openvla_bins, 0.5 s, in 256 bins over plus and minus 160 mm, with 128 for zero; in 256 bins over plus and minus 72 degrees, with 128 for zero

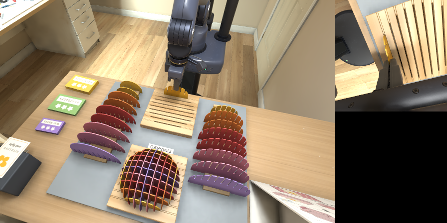R 35 -98 706, -2 60 80, -25 77 -59, 1. Base. Camera 1441, 2 -60 -80

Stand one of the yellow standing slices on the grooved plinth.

128 128 129 128 128 128 37 128 128 128
